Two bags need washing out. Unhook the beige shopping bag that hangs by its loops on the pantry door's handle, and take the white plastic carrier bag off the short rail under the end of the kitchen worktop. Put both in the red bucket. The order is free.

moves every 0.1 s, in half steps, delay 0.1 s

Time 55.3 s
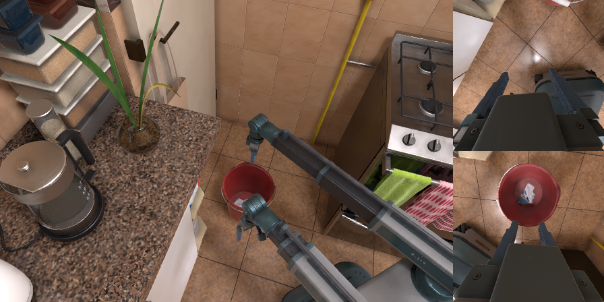C554 R537798459500600500530500595040e553737440 L526798368501600500589500546080e542737347

R502442501e500454500 L501444498e500454500
R502452501e500456500 L500452500e500456500
R501466498e501470498 L500466500e500470500
R501482498e501486498 L503482499e500486500
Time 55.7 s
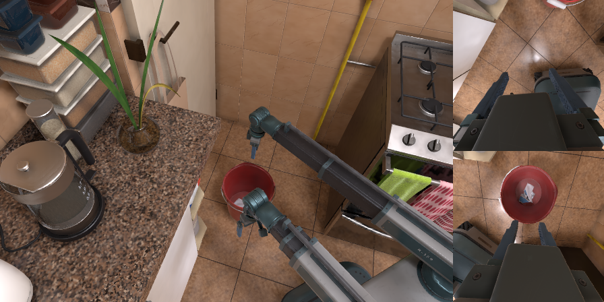C554 R537789460500600500530500595040e553727440 L526789368501600500589500546080e542727347

hold
hold
L500498500
R500494500 L500494500
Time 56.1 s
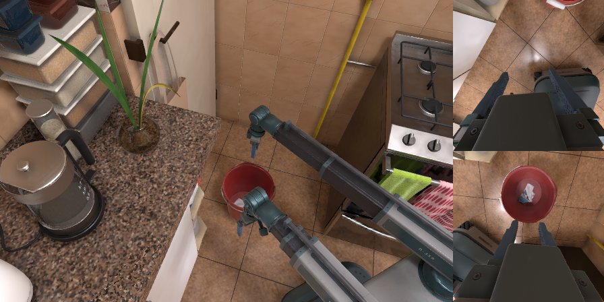C554 R537788460500600500530500595040e553725440 L526788368501600500589500546080e542725347

R500486500e500490500 L500486500e500490500
R501476498e500478500 L501476498e500478500
R501464498e501468498 L501464498e500468500
R501454498e500460500 L501454498e500460500
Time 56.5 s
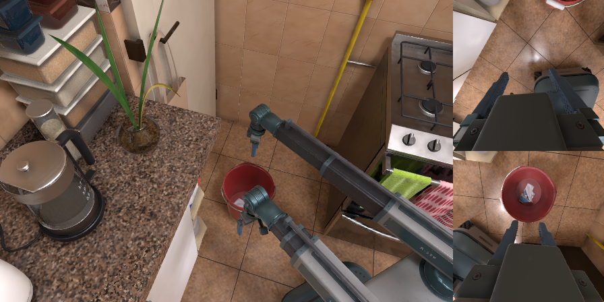C554 R537785459500600500530500595040e553723440 L526785368501600500589500546080e542723347

R500444500e500454500 L500446500e500454500
R502436501e500454500 L501438498e500454500
R502438501e500454500 L503438499e500454500
R503436499e501454498 L503438499e500454500
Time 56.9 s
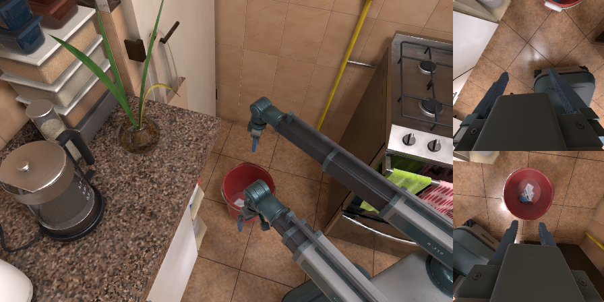C554 R537775460500600500530500595040e553713440 L526775368501600500589500546080e542713347

R501438498e501454498 L500438500e500454500
R501436498e501454498 L500436500e500454500
R501436498e501454498 L501436498e500454500
R501436498e500454500 L503438499e500454500
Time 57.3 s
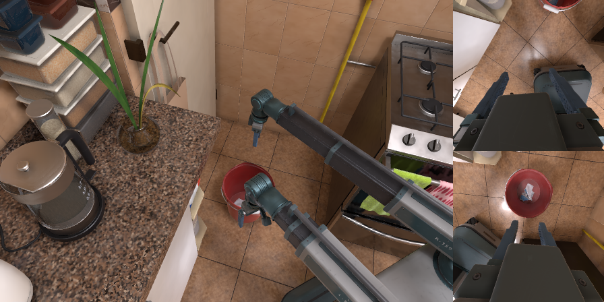C554 R537765460500600500530500595040e553703440 L526765368501600500589500546080e542703347

R500438500e500454500 L501438498e500454500
R500438500e500454500 L500438500e500454500
R501436498e500454500 L500436500e500454500
R503438499e501454498 L503438499e500454500
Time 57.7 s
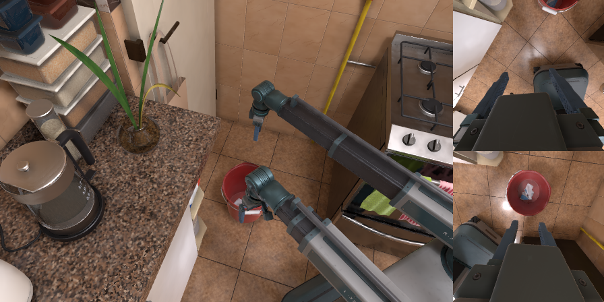C554 R537754460500600500530500595040e553691440 L526754368501600500589500546080e542691347

R503438499e501454498 L503438499e500454500
R502438501e500454500 L501440498e500454500
R500438500e500454500 L500438500e500454500
R501438498e500454500 L501438498e500454500
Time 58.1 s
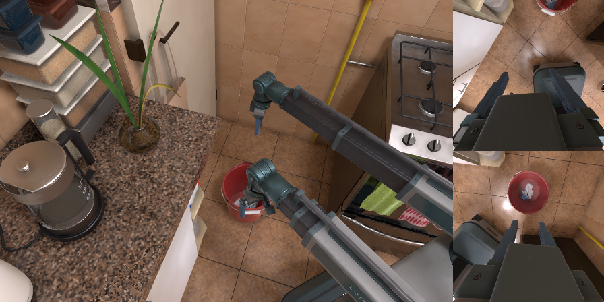C554 R537745460500600500530500595040e553683440 L526745368501600500589500546080e542683347

R501438498e501454498 L503440499e500454500
R501444498e501454498 L501444498e500454500
R501452498e500456500 L500454500e500456500
R501466498e501470498 L501468498e500470500
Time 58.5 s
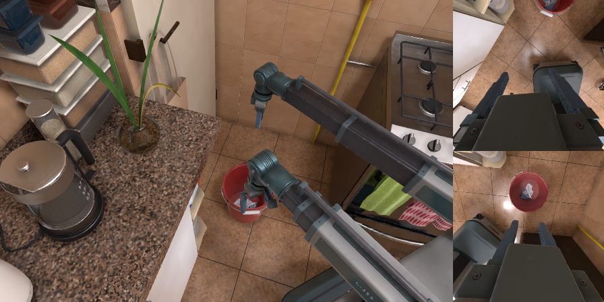C554 R537735460500600500530500595040e553673440 L526735368501600500589500546080e542673347

Re500488500 L503484499e500488500
hold
hold
hold
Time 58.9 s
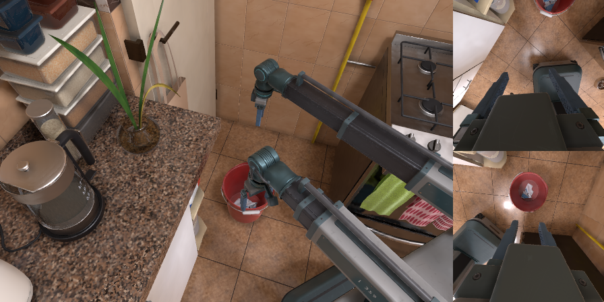C554 R537733460500600500530500595040e553670440 L526732368501600500589500546080e542670347

R530496508500492500507 L496496546508496509494
R555496516500484500513 L492494594515490518489
R570496522501482498500 L489490619519488523500
R567496520501480498519 L488486618519488523483
